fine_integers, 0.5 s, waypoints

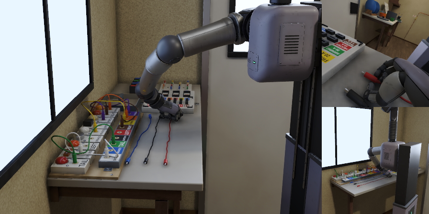R 286 -445 -8, -12 -50 -86, -97 23 0, 11, tips 15 23 90, 15 56 91, 5 37 62, -9 34 56. Base. Camera 586 1248 543, -14 -95 -28, -99 15 0
28632,-44519,-783,16581,-21028,4657,1051,1485,2297,9048,1466,5552,9136,490,3664,6205,-869,3367,5559,0,0,0

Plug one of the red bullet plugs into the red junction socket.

28616,-44541,-860,16584,-21034,4633,347,1435,2802,9046,1466,5050,9134,475,3647,6136,-860,3365,5592,-2,-3,0
